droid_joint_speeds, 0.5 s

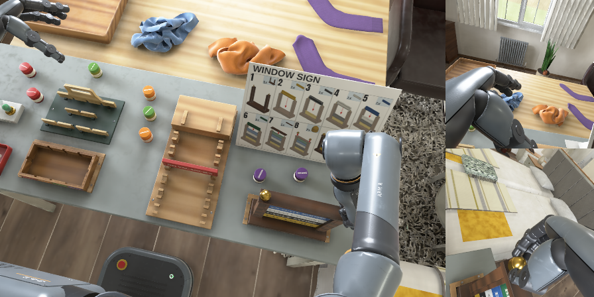R joints 81 100 -102 80 -98 95 -49, 399 -606 1080, -1 -1 -100, -74 -68 1, 16, tips 15 31 123, 25 63 124, 6 64 124, -13 41 59. L joints 47 57 -14 113 -119 75 -95, 577 80 1317, 24 -70 -67, -94 -35 3, 96, tips 17 13 122, 29 -106 123, 6 -107 125, -18 -107 121. Torso joints 777. Base. Camera 197 -344 1858, 35 8 -93, 21 -98 0

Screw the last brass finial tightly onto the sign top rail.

[-0.36, -0.41, 0.07, -1.06, 1.07, 0.46, 1.21, 0.99, 0.000, -0.012, 0.008, 0.000, 0.005, 0.002, 0.000, 0.008, 0.004, 0.000, 0.004, -0.002, 0.00, 0.00, 0.00, 0.00, 0.00, 0.00, 0.00, 0.00, 0.000, 0.000, 0.000, 0.000, 0.000, 0.000, 0.000, 0.000, 0.000, 0.000, 0.000, 0.000, 0.000, 0.000, 0.000, 0.000]
